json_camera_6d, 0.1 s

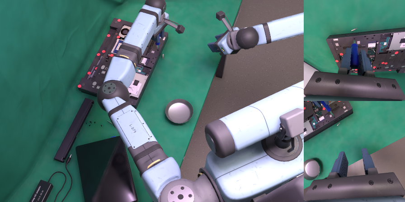R 240 -215 1615, -47 -1 88, 65 -67 34, 36. L 20 -255 1695, 4 49 87, -61 70 -36, 19. Camera 2236, -4 -49 -87
{"right": {"position": [0.240, -0.215, 1.615], "rotation": [-0.591, -0.738, -0.326, 0.653, -0.675, 0.344], "gripper": 0.036}, "left": {"position": [0.020, -0.255, 1.695], "rotation": [0.791, 0.517, -0.328, -0.611, 0.705, -0.361], "gripper": 0.019}}

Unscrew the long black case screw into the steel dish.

{"right": {"position": [0.240, -0.215, 1.615], "rotation": [-0.591, -0.738, -0.326, 0.653, -0.675, 0.344], "gripper": 0.036}, "left": {"position": [0.020, -0.253, 1.699], "rotation": [0.776, 0.533, -0.337, -0.629, 0.693, -0.352], "gripper": 0.000}}
